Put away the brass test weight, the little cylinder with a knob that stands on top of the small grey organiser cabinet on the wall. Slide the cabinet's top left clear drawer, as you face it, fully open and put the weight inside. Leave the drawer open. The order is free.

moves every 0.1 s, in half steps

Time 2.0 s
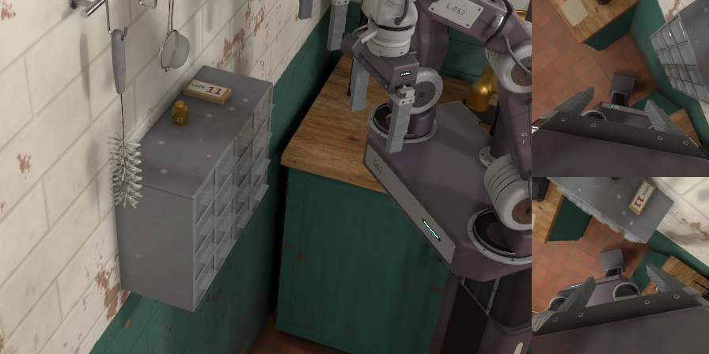C540 R536715615500600500459500591110e587679634 L556715541500600500459500591110e609682546

R500502500 L500502500500500500466
L494508501500502500500
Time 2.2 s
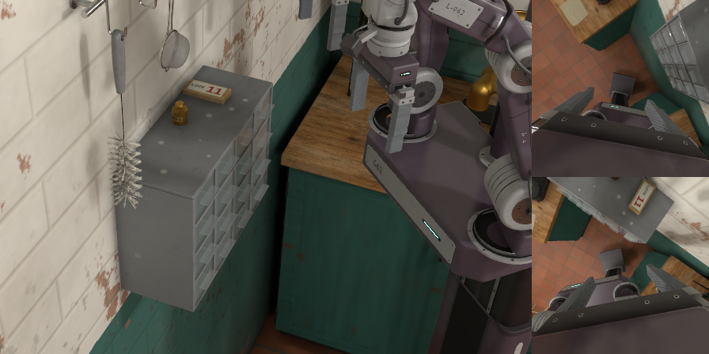C540 R536715615500600500459500591110e587679634 L556715541500600500459500591110e609682546

L483516503501506502500
L466530506500514504500
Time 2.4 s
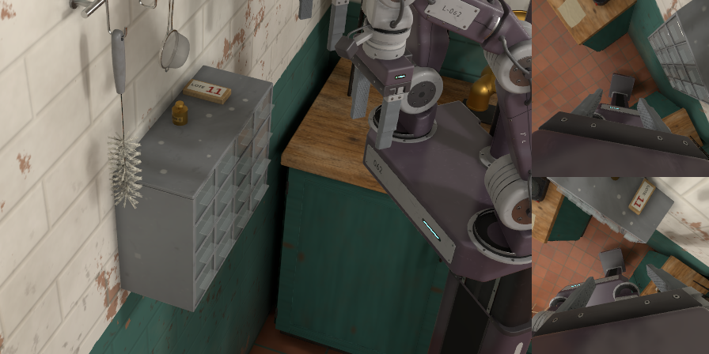C540 R536715615500600500459500591110e587679634 L553717541499600500462499592076e608682546

L450542509499520505500
L436554511500524507500
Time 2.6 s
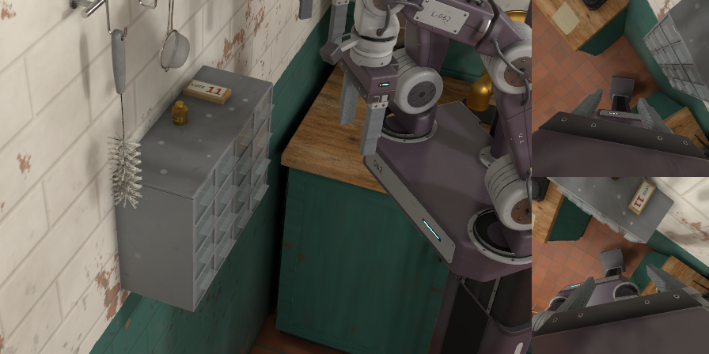C540 R536715615500600500459500591110e587679634 L547722542497600500469499595076e607682547

L426562512501526509500
L422564514501528509500
